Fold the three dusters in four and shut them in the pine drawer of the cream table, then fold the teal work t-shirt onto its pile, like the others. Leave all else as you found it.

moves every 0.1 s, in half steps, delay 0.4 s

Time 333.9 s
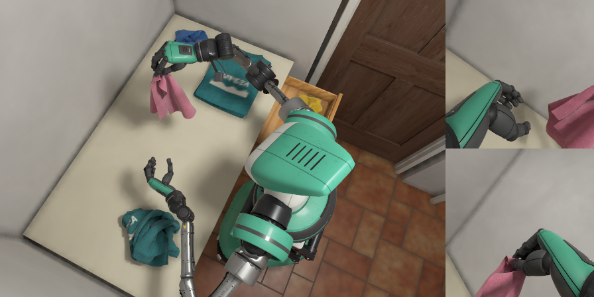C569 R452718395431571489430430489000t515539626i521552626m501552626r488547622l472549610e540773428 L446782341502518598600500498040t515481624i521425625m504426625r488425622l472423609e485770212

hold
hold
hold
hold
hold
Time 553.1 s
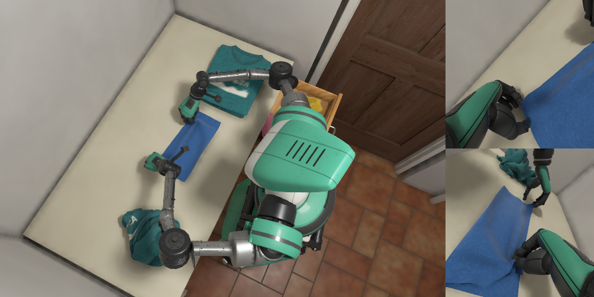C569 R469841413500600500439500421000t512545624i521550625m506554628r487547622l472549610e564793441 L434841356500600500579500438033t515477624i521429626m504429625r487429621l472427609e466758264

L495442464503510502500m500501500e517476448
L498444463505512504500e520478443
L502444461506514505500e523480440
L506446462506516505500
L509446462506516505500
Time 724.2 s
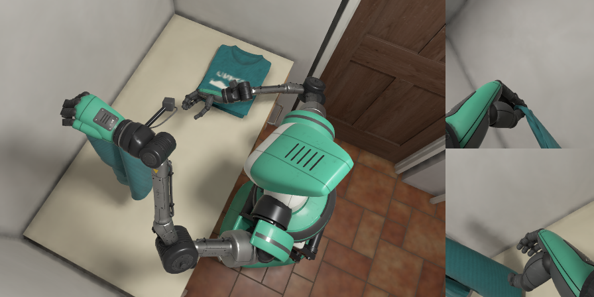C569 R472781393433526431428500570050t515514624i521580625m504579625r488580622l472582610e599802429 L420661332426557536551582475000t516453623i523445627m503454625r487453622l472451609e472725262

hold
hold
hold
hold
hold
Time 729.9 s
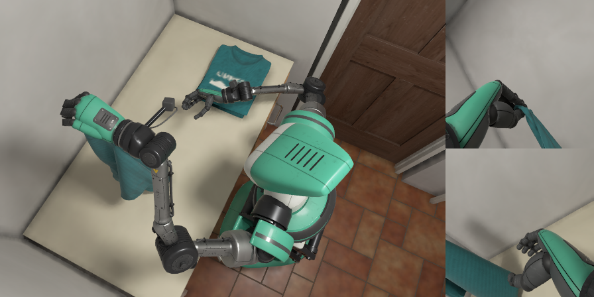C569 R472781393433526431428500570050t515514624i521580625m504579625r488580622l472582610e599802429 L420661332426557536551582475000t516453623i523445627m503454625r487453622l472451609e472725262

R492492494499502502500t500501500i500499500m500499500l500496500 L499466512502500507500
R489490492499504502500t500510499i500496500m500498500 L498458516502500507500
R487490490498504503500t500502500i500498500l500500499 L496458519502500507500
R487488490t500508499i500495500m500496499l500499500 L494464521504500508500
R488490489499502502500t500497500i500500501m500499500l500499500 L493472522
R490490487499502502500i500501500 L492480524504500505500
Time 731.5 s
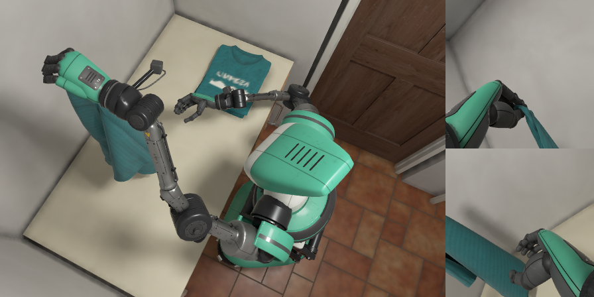C569 R464775386428521434432500574040t515520624i521574625m504574625r488575622l472577609e583811426 L414646350421548538543588479000t516453623i523445627m503454625r487453622l472451609e481715281

L501500498502500501500
hold
hold
hold
hold
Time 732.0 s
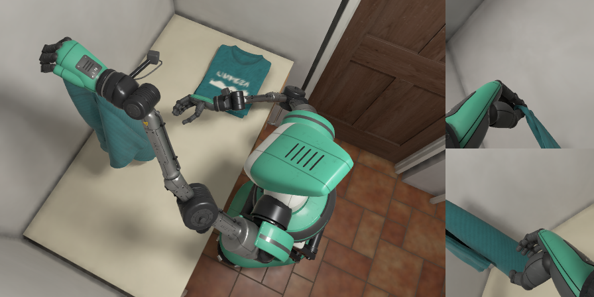C569 R463774384427521435433500574040t515520624i521574625m504574625r488575622l472577609e580813425 L412646354421547538542588479000t516453623i523445627m503454625r487453622l472451609e485714288

hold
L501498498
hold
hold
hold
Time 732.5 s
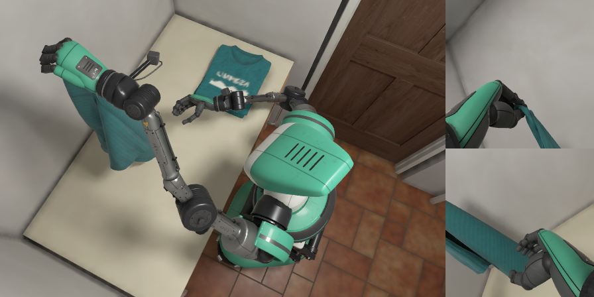C569 R463774384427521435433500574040t515520624i521574625m504574625r488575622l472577609e580813425 L412646354421547538542588479000t516453623i523445627m503454625r487453622l472451609e484714287

hold
hold
hold
hold
hold
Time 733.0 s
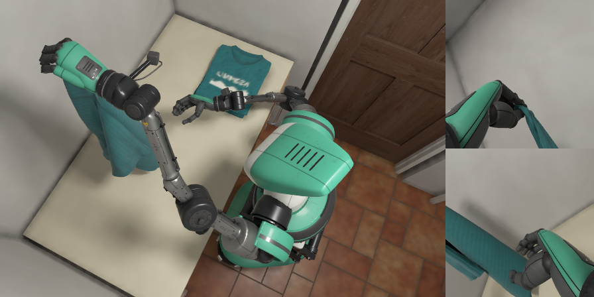C569 R463774384427521435433500574040t515520624i521574625m504574625r488575622l472577609e580813425 L412646354421547538542588479000t516453623i523445627m503454625r487453622l472451609e484714287

hold
hold
hold
hold
hold
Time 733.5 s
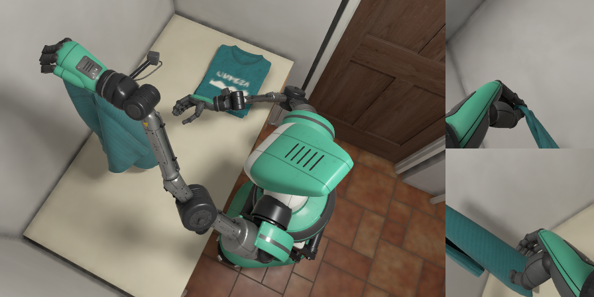C569 R463774384427521435433500574040t515520624i521574625m504574625r488575622l472577609e580813425 L412646354421547538542588479000t516453623i523445627m503454625r487453622l472451609e484714287

hold
hold
hold
hold
hold
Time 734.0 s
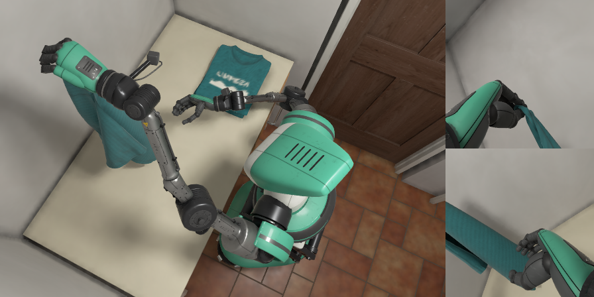C569 R463774384427521435433500574040t515520624i521574625m504574625r488575622l472577609e580813425 L412646354421547538542588479000t516453623i523445627m503454625r487453622l472451609e484714287

hold
hold
hold
hold
hold
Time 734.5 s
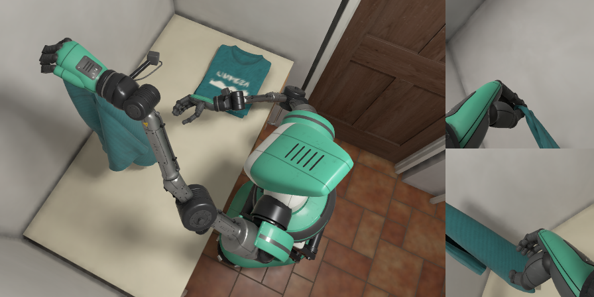C569 R463774384427521435433500574040t515520624i521574625m504574625r488575622l472577609e580813425 L412646354421547538542588479000t516453623i523445627m503454625r487453622l472451609e484714287

hold
hold
hold
hold
hold
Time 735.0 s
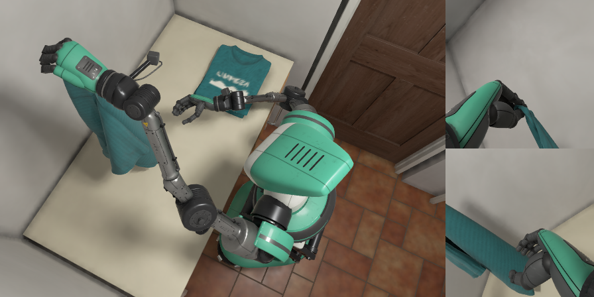C569 R463774384427521435433500574040t515520624i521574625m504574625r488575622l472577609e580813425 L412646354421547538542588479000t516453623i523445627m503454625r487453622l472451609e484714287

hold
hold
hold
hold
hold
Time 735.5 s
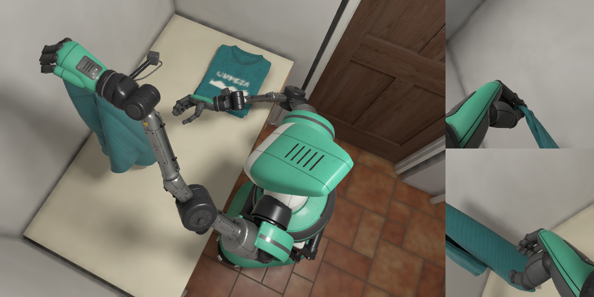C569 R463774384427521435433500574040t515520624i521574625m504574625r488575622l472577609e580813425 L412646354421547538542588479000t516453623i523445627m503454625r487453622l472451609e484714287

hold
R498498493t500502500i500498500m500498500r500497500l500498500
R491498486500502500500t500503500i500499500m500499500r500496500l500496500
R482498477t501515498i500493499m500496499
R478498473500504500500t500500501i500499500m500499500
R476498469t501511498i500493499m500495499
R476496469501504498500t499495501i500501501m500499501
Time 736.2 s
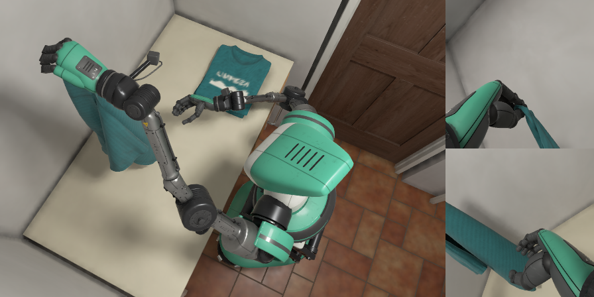C569 R463774384427521435433500574039t515520624i521574625m504574625r488574622l472576609e579813425 L412646354421547538542588479000t516453623i523445627m503454625r487453622l472451609e484714287

R477496470501504498500
R477496470m500501500
R476498469501504498500e459502482
R476498469t500499500e459500482
R477496470500504500500e460502480
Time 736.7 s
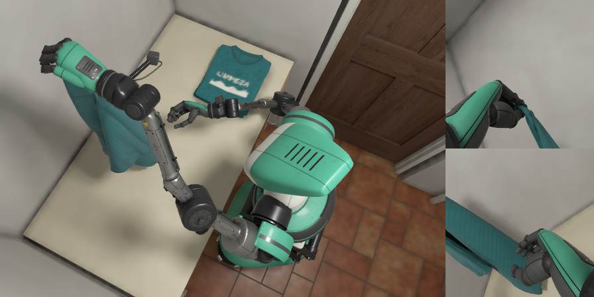C569 R458773377426521436435500576024t516530623i521568625m504569625r488571622l472573609e568817420 L412646354421547538542588479000t516453623i523445627m503454625r487453622l472451609e484714287

R477498470500504500500
R476496469501504498500
R476496469
R477496470500502500500
R479496472500504500500
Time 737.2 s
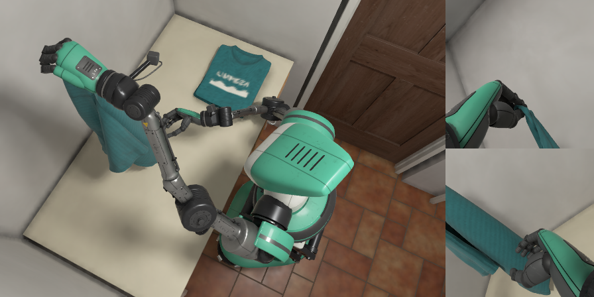C569 R451773369424522440438500578032t515523624i521570626m504570625r488571622l472573609e557818415 L412646354421547538542588479000t516453623i523445627m503454625r487453622l472451609e484714287

R481496476
R486498482501502498500
hold
R500500497
hold
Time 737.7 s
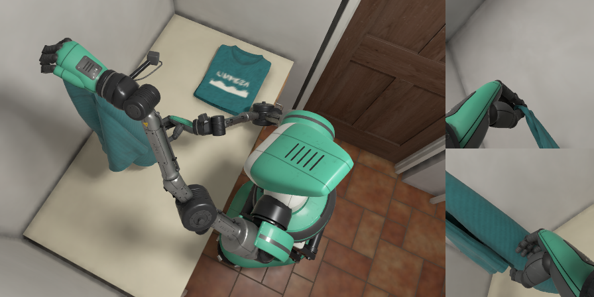C569 R444772361422523442440500580032t515523624i521570626m504570625r488571622l472573609e547819408 L412646354421547538542588479000t516453623i523445627m503454625r487453622l472451609e484714287

R500498500
R500498500
hold
hold
hold
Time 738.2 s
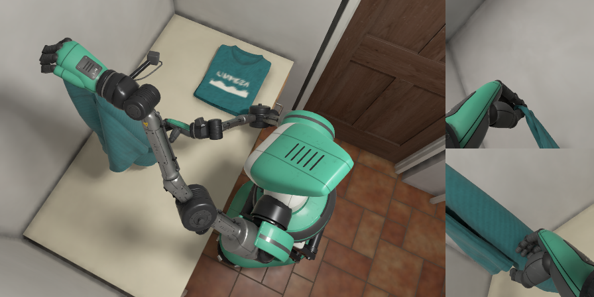C569 R442772359422524443441500581032t515523624i521570626m504570625r488571622l472573609e544818406 L412646354421547538542588479000t516453623i523445627m503454625r487453622l472451609e484714287

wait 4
R500506500t500499500i500501500m500502500r500501500l500501500
R500516500t500497500i500503500m500503500r500503500l500503500
R498526499e515508504
R495530496e516508502
R494528495e512510497
R493524492e508510493
R492520491e503508492
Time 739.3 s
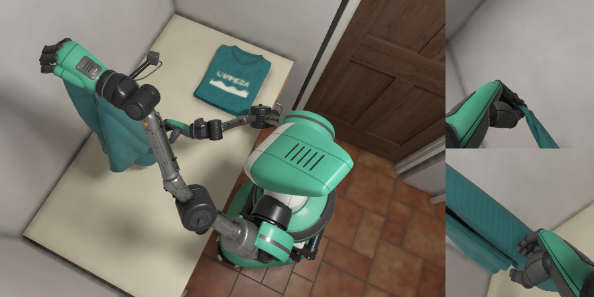C569 R442774359422524443441500581036t515521624i521572626m504572625r488573622l472575609e545819406 L412646354421547538542588479000t516453623i523445627m503454625r487453622l472451609e484714287

R489512492e498504493
R487506490
R486504489
R482504487
R481502486502500501500
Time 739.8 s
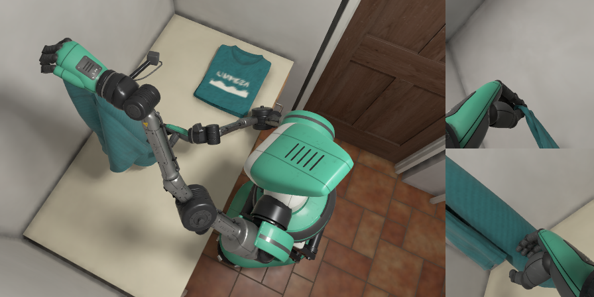C569 R439781358422524443441500581038t514520624i521573626m504573625r488574622l472576609e547821405 L412646354421547538542588479000t516453623i523445627m503454625r487453622l472451609e484714287

R478502483
R476500482
R480500483
R485500486
hold
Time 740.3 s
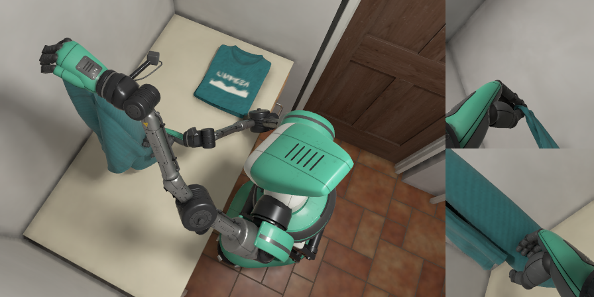C569 R435782354422524443441500581038t514520624i521573626m504573625r488574622l472576609e544821402 L412646354421547538542588479000t516453623i523445627m503454625r487453622l472451609e484714287

hold
hold
hold
hold
hold
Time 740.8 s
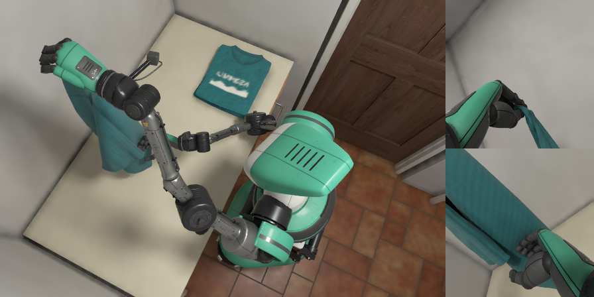C569 R431782351422524443441500581038t514520624i521573626m504573625r488574622l472576609e540821398 L412646354421547538542588479000t516453623i523445627m503454625r487453622l472451609e484714287

hold
hold
hold
hold
hold
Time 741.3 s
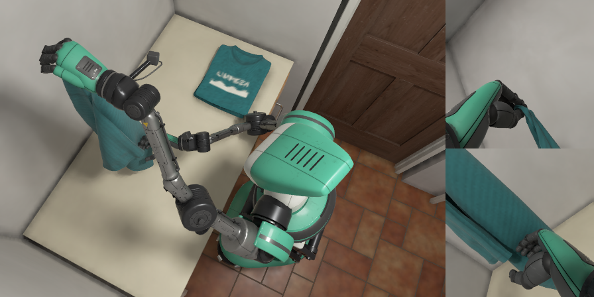C569 R431782351421524443441500581038t514520624i521573626m504573625r488574622l472576609e540821398 L412646354421547538542588479000t516453623i523445627m503454625r487453622l472451609e484714287

hold
hold
hold
hold
hold
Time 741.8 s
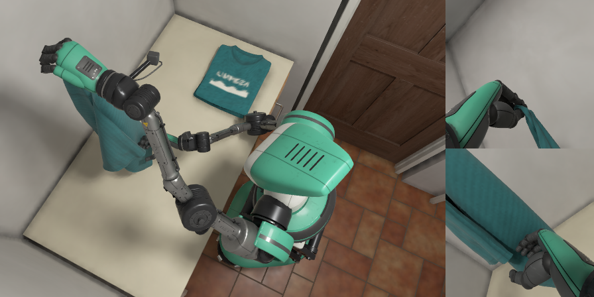C569 R431782351421524443441500581038t514520624i521573626m504573625r488574622l472576609e540821398 L412646354421547538542588479000t516453623i523445627m503454625r487453622l472451609e484714287

hold
hold
hold
hold
hold
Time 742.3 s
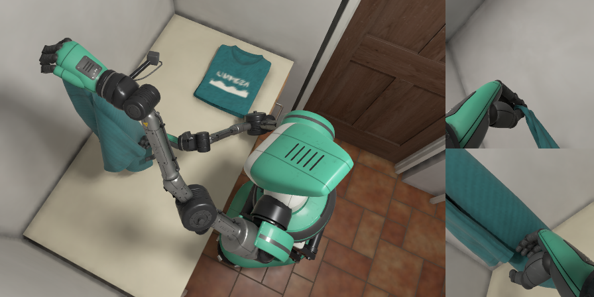C569 R431782351421524443441500581038t514520624i521573626m504573625r488574622l472576609e540821398 L412646354421547538542588479000t516453623i523445627m503454625r487453622l472451609e484714287

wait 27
R500494500
R498490499
R500484497e490490503
R500480497e488488503
R501478498e487490500
R501478498e488492499
R501478498e486486505
R500478497e484480511
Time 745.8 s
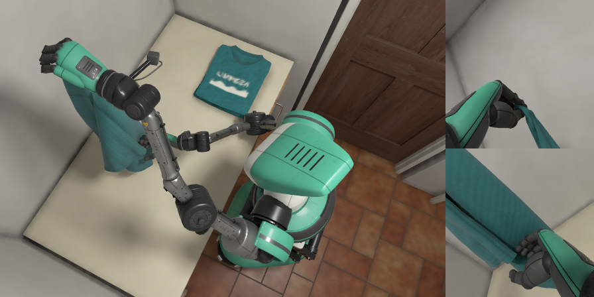C569 R430781351421524443441500581038t514520624i521573626m504573625r488574622l472576609e539820398 L412646354421547538542588479000t516453623i523445627m503454625r487453622l472451609e484714287

R500480497e485478514
R500478500500502500500e486478512
R500482500e490484507
R501488498
hold
